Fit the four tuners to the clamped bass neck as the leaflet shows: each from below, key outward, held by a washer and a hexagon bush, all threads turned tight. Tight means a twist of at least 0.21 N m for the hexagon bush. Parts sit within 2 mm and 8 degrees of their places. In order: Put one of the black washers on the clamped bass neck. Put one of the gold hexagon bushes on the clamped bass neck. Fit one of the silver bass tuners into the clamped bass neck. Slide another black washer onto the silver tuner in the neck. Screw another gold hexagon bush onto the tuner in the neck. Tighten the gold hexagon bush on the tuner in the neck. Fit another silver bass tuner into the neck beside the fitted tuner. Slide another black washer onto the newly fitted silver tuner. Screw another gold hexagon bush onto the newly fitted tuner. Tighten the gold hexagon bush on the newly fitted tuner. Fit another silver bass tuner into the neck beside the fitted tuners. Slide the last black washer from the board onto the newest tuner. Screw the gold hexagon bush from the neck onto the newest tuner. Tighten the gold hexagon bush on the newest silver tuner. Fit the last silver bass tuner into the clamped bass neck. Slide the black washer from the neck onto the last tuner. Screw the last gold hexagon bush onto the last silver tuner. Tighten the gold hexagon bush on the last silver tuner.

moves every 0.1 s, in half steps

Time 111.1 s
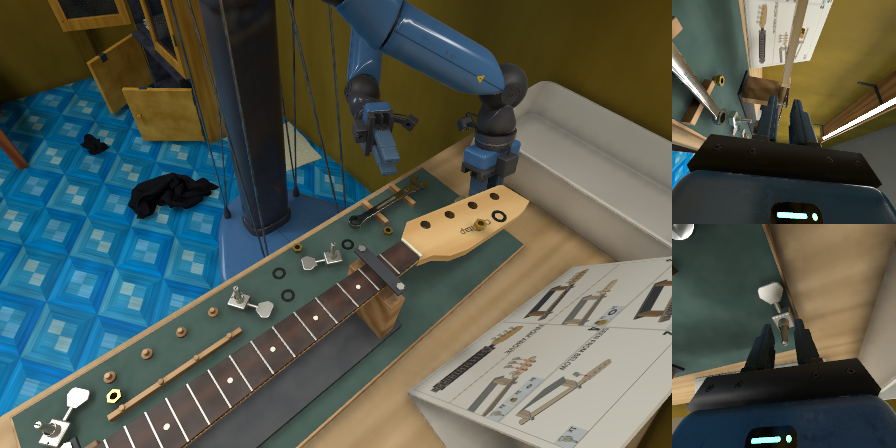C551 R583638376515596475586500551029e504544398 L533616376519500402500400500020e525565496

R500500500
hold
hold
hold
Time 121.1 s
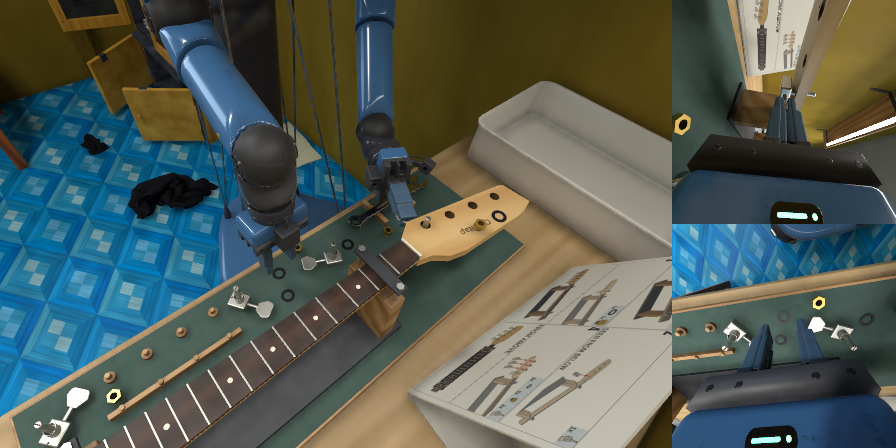C551 R484636337500600500574500567035e443567405 L538619349518500402500400500004e524566467

L499490502
L500492500
hold
hold
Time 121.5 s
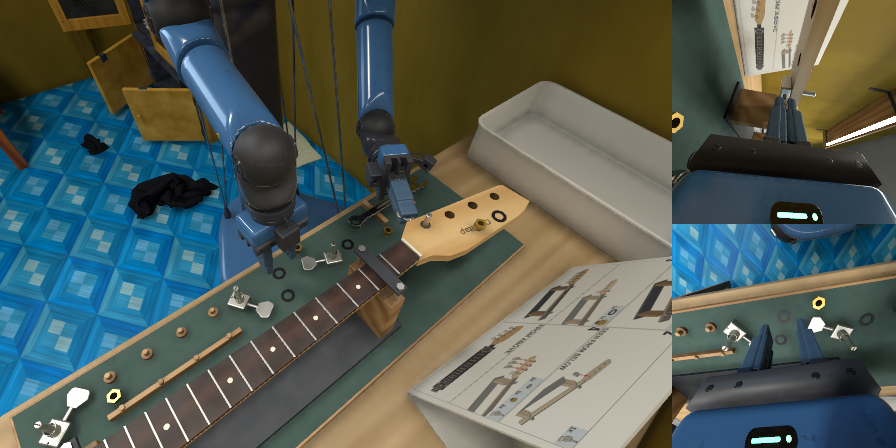C551 R484636337500600500574500567035e443567405 L538618349518501402500400499004e524567468

R500520500
R499538502
R500544500
R500540500
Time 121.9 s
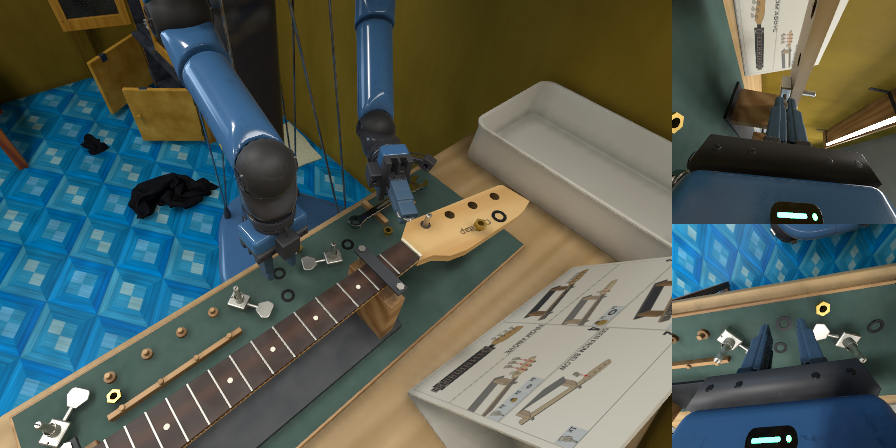C551 R484641337500600500574500567035e444567404 L538618349518501402500400499004e524567468

R500530500
R500518500
R499508502
R499506502500500500465
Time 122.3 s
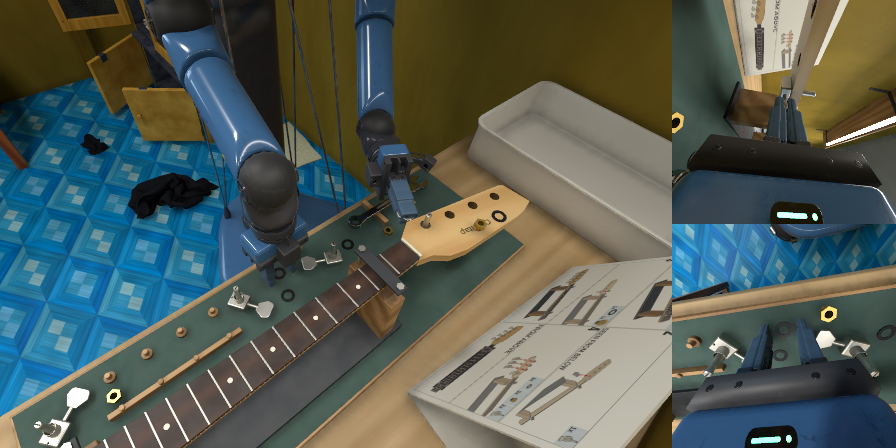C551 R484646337500600500574500567035e444567403 L538618349518501402500400499004e524566468

hold
hold
hold
hold
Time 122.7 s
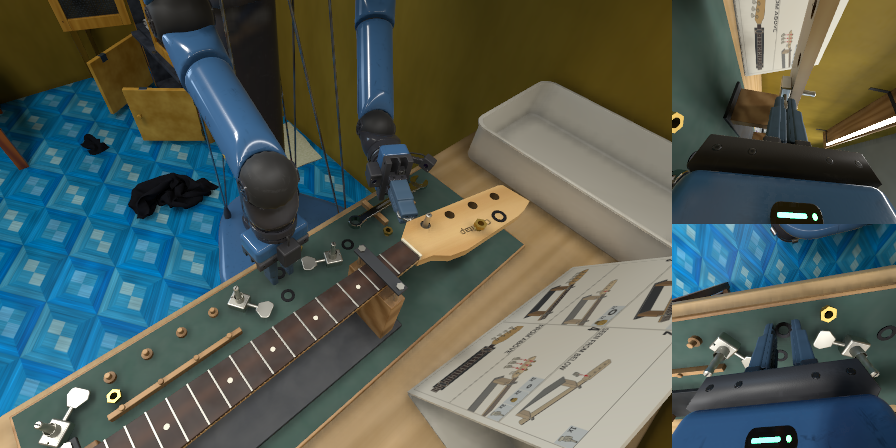C551 R484646337500600500574500567022e444567403 L538618349518501402500400499004e524566468

hold
hold
hold
R500486500
R502468501
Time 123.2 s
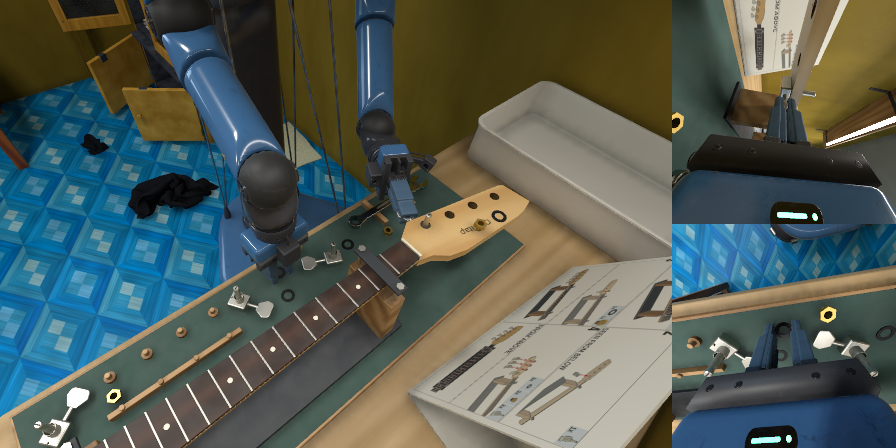C551 R484645337500600500574500567022e444567403 L538618349518501402500400499004e524567468

R511456502
R524454504
R544450503
R563446504
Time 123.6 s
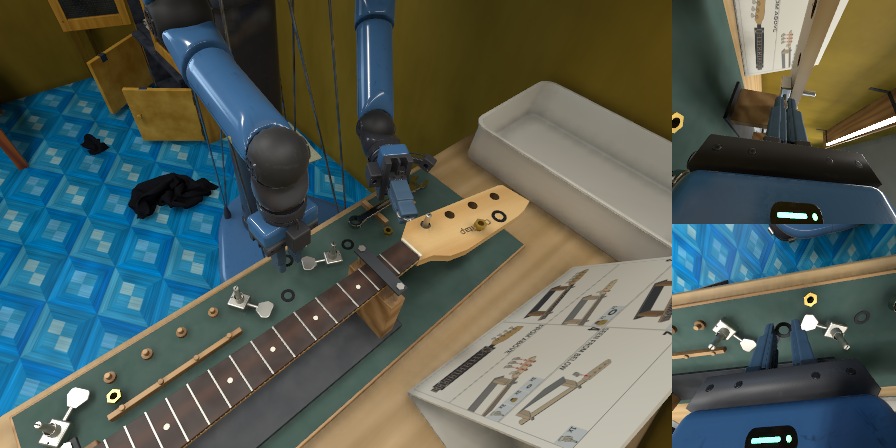C551 R490635337500600500574500567022e444567403 L538618349518501402500400499004e524567468

R574442504
R580436506
R583434505
R583434505
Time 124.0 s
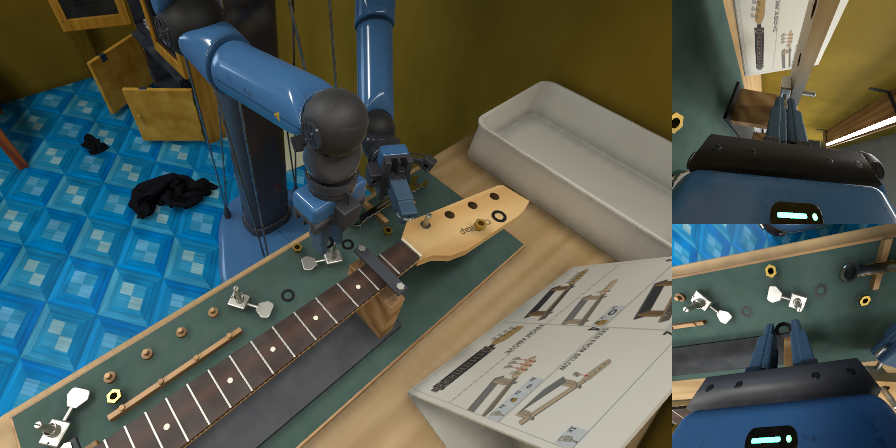C551 R507622338500600499574501567022e451566396 L538618349518501402500400499004e524567468

R582436507
R582434507
R583436505
R582440504
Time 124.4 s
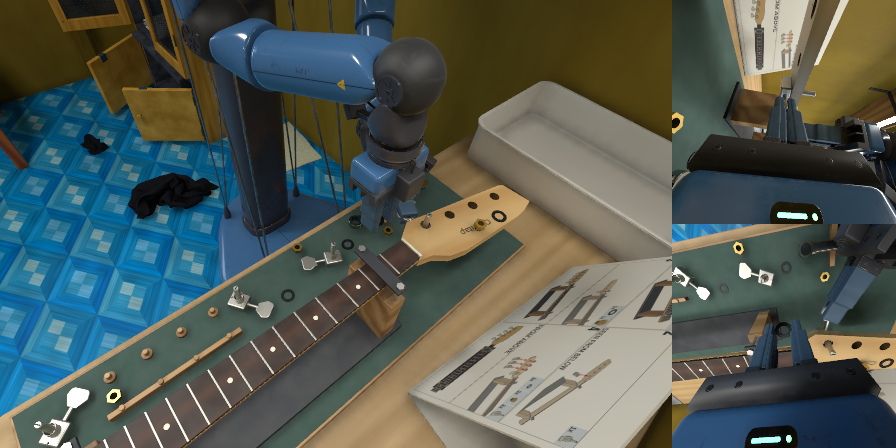C551 R525607339500600500574500567022e464563388 L538618349518501402500400499004e524567468

R580452506
R576468505
R557484505
R537494503
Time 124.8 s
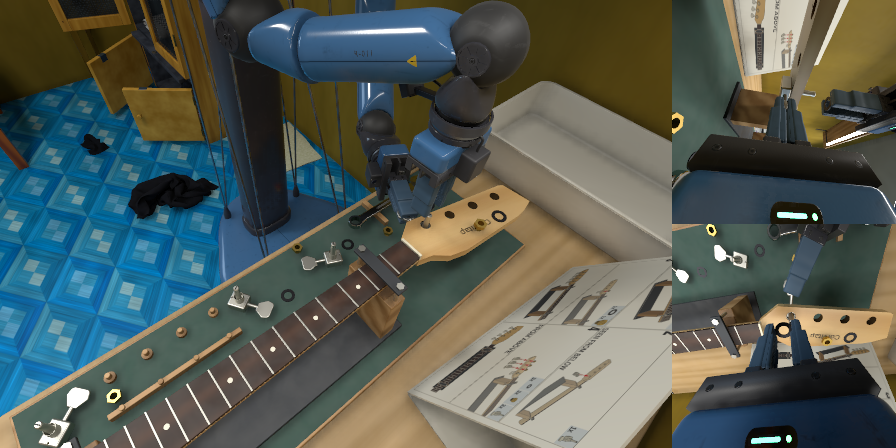C551 R540600340500600500574500567022e476558383 L538618349518501402500400499004e524567468

R518498502
R504500501
hold
hold
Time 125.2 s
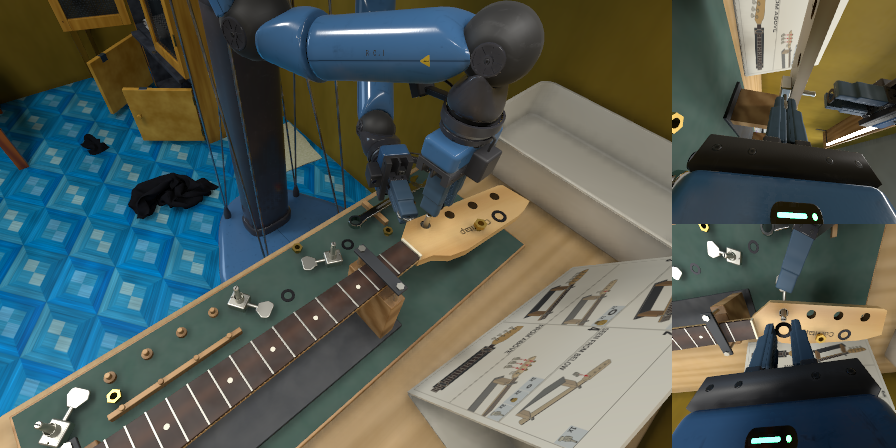C551 R543600341500600500574500567022e477558382 L538618349518501402500400499004e524567468

hold
hold
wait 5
R498514503
R496526507
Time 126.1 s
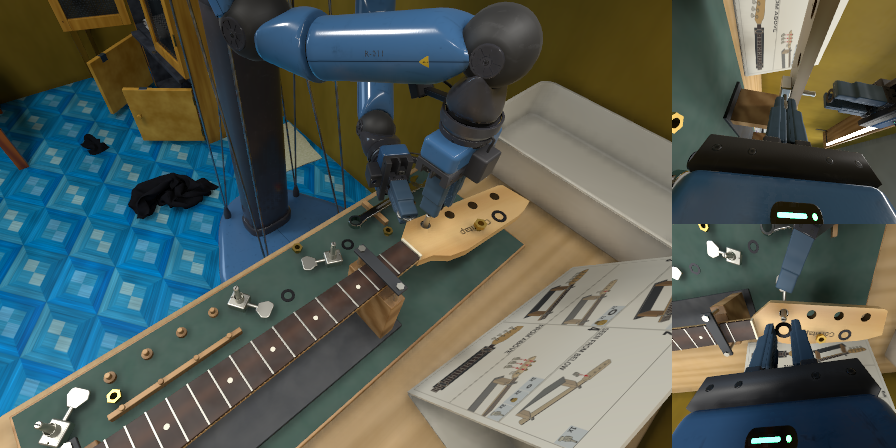C551 R543600340500600500574500567022e477558383 L538618349518501402500400499004e524567468

R497530505
R498530503
R499530502
R500532500
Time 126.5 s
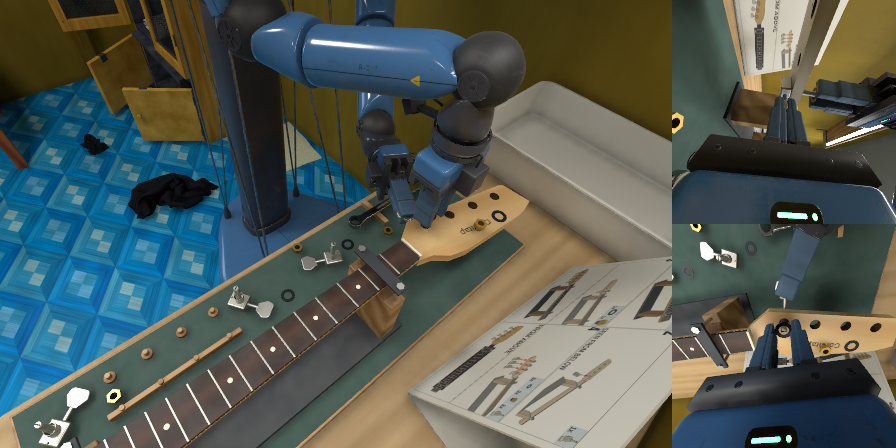C551 R543608341500600500574500567022e476559384 L538618349518501402500400499004e524567468

R500526500
R500518500500500500510
R500508500500500500508
hold
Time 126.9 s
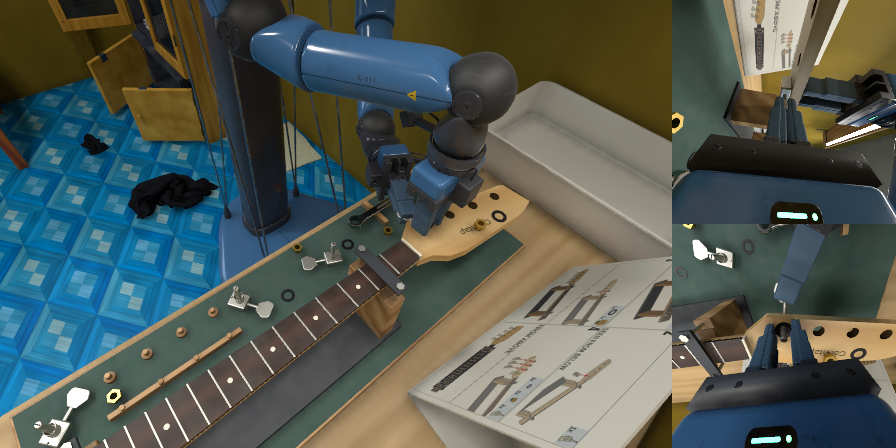C551 R543612341500600500574500567022e475559384 L538618349518501402500400499004e524567468

hold
hold
hold
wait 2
R499480502
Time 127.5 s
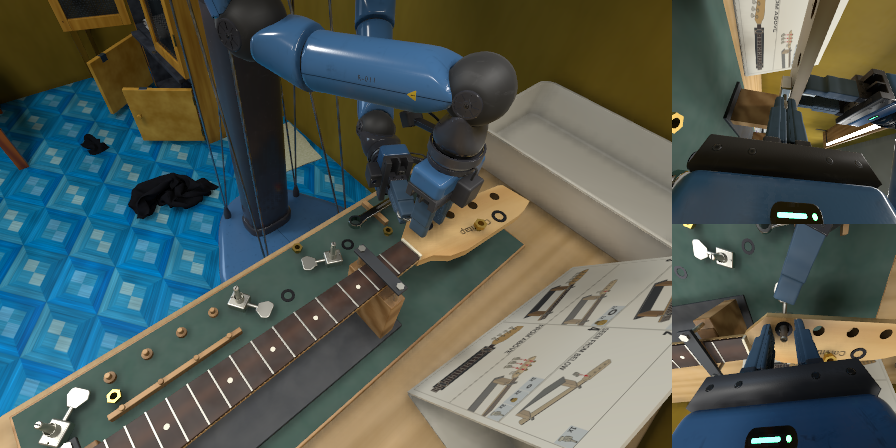C551 R543612341500600500574500567030e475559384 L538618349518501402500400499004e524567468

R497460501500500500497
R495456497
R487464494
R471478485500502500500
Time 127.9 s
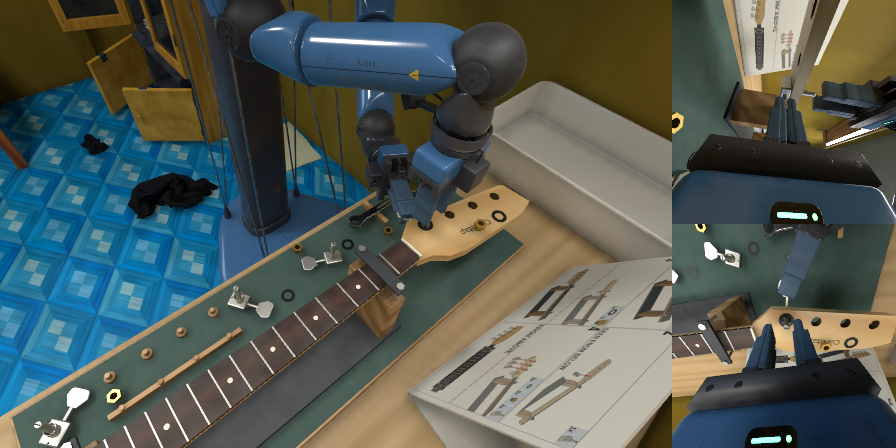C551 R541604341500600500574500567027e475559384 L538618349518501402500400499004e524567468

R454490476500504500500
R434498465500504500500
R416500456500506500500
R405502451500508500500
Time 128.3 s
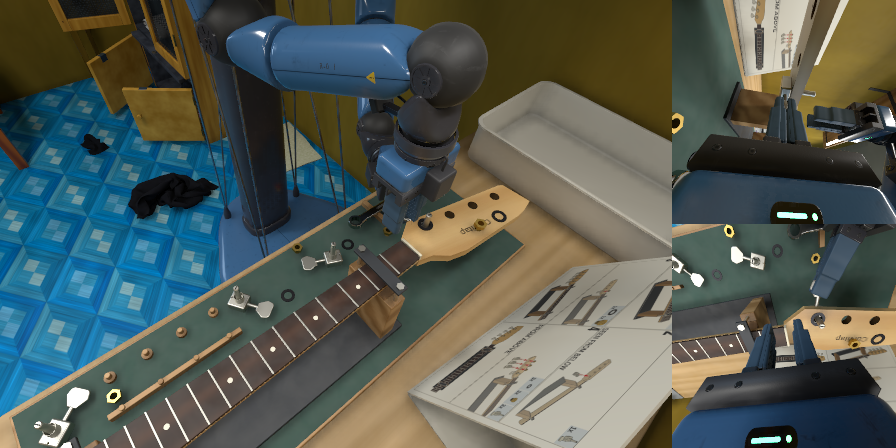C551 R528603333500600500577500564027e468561384 L538618349518501402500400499004e524567468

R403504451500508500500
R404512450499506502500
R405518451499506502500
R405524451499506502500
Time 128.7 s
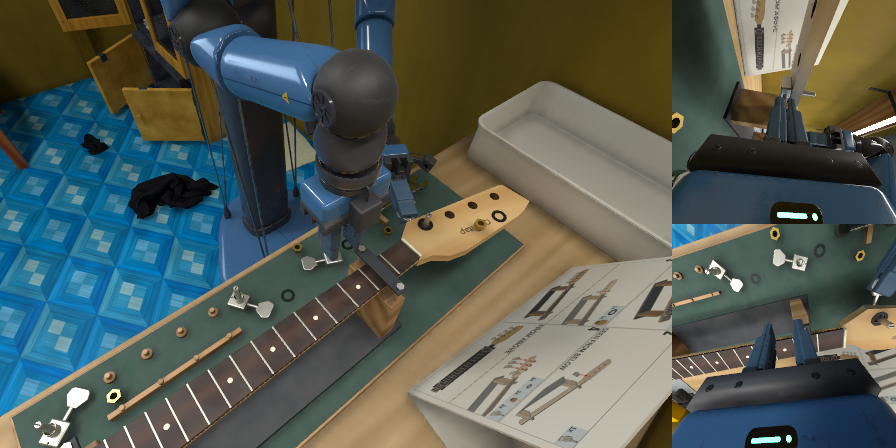C551 R506605323501600500580499560027e458564385 L538618349518501402500400499004e524567468

R407528452499508502500
R407532452499508502500
R407534452499506502500
R410536451499506502500
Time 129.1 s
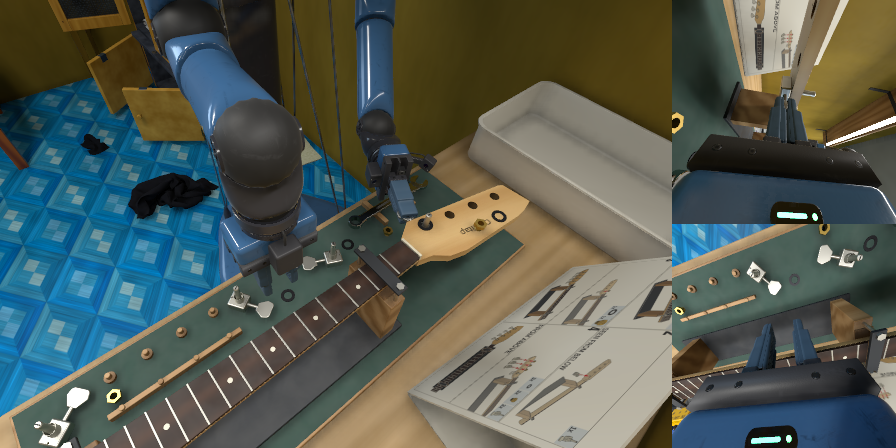C551 R486612312500600500583500556027e453564384 L538618349518501402500400499004e524567468

R410536451500506500500
R408536450500506500500
R408536450499506502500
R409536453499508502500
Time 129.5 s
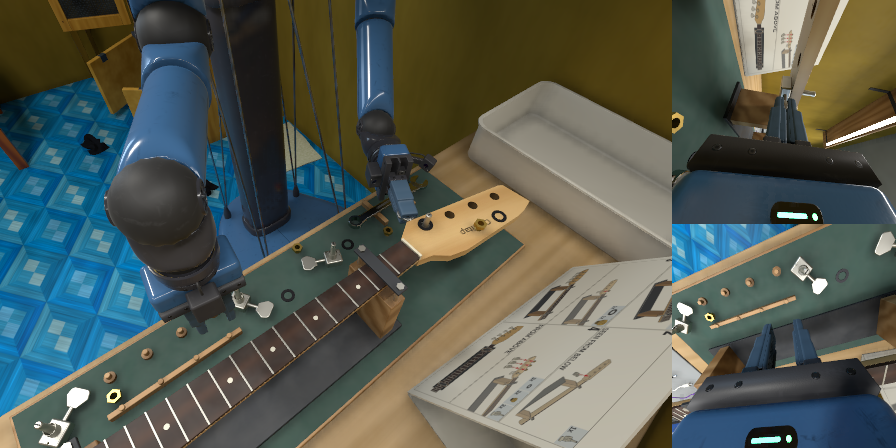C551 R468619303501600501585499552027e449563380 L538618349518501402500400499004e524567468

R410536451499508502500
R410536451499506502500
R408534450499506502500
R415532455499506502500
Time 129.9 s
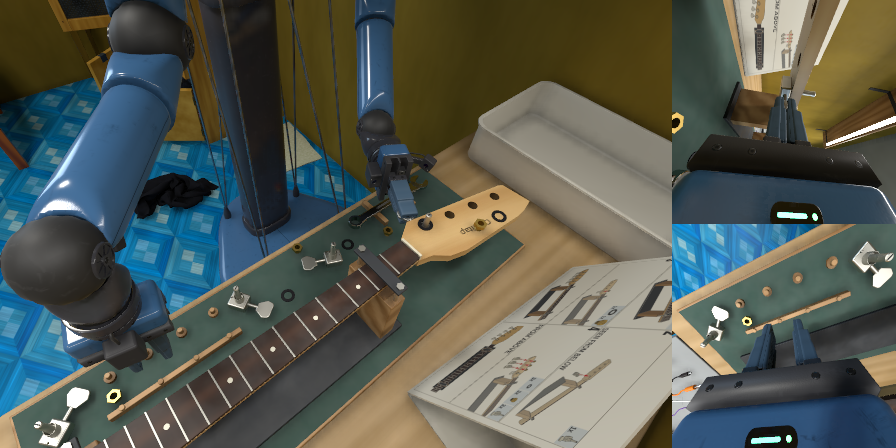C551 R445629291500600501588499547027e444561370 L538618349518501402500400499004e524567468

R426528460497506501500
R445520470
R465512481499502502500
R483504489
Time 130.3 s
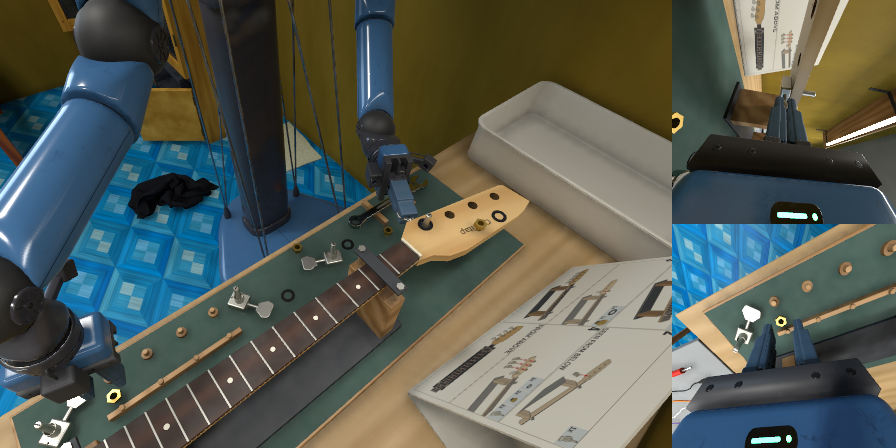C551 R433634285500600500590500545027e440557363 L538618349518501402500400499004e524567468

R496500495
hold
hold
hold
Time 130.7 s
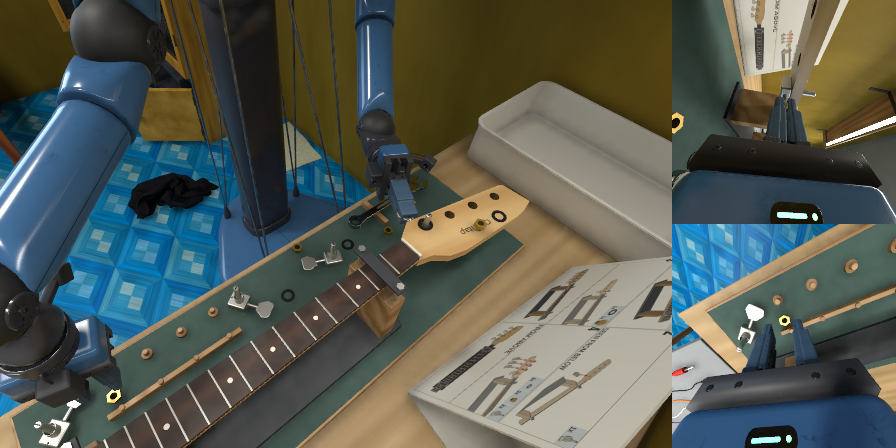C551 R432634284500600500590500544027e440557362 L538618349518501402500400499004e524567468

hold
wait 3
R501512503500502500496
R501528503
R500538500
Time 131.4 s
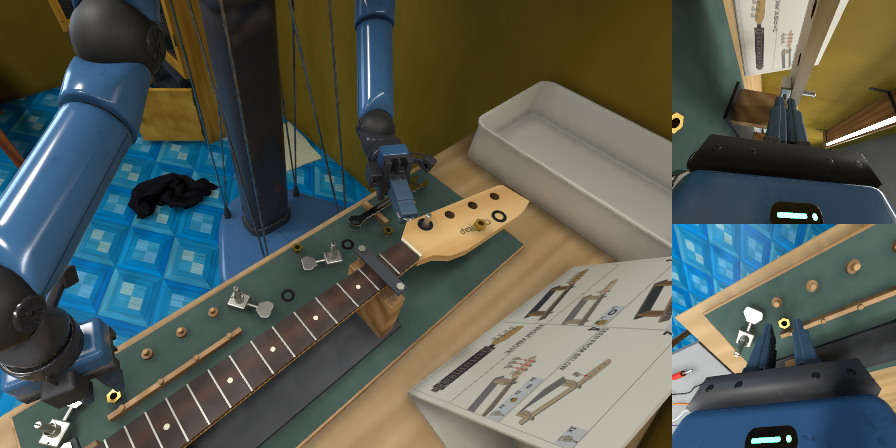C551 R432637285500600500590500544023e440556361 L538618349518501402500400499004e524567468

R500538500500502500500
R500530500
R500520500
R500510500
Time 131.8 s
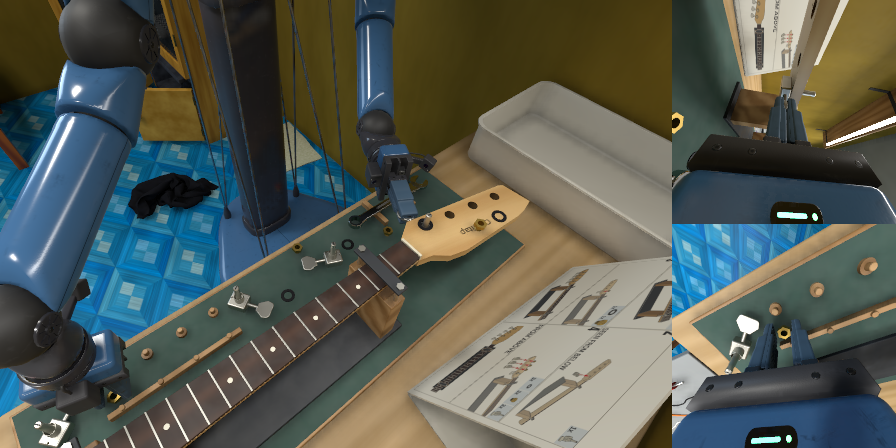C551 R432644285500600500590500543023e439554358 L538618349518501402500400499004e524567468

hold
hold
R500498500500500500477
hold
hold
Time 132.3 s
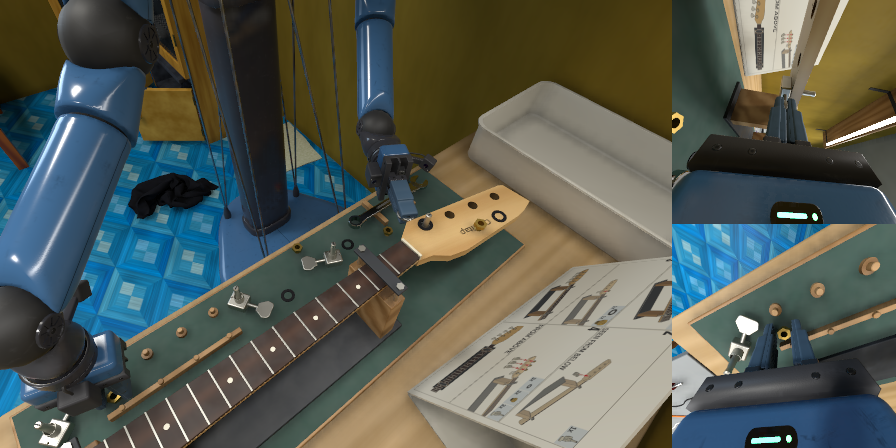C551 R432644285500600500590500543023e439554358 L538618349518501402500400499004e524567468

hold
hold
hold
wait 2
R499478502
